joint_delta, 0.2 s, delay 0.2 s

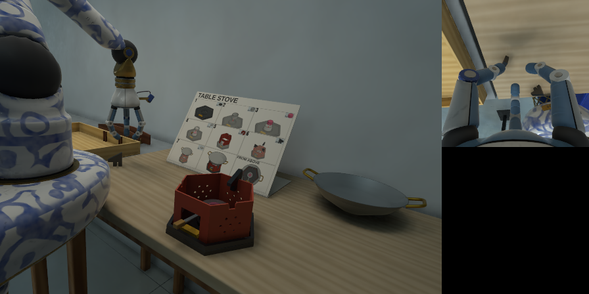R joints -70 41 -70 123 51 51 112, 430 93 116, 3 -1 -100, -78 -62 -2, 41, tips 0 -29 147, 25 14 147, -25 14 146. Torso joints 534. Base. Camera -245 -469 312, 92 32 -24, 35 -93 10

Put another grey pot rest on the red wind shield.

R509540566485541485509501t500500500i500500500m500500500 B500500500
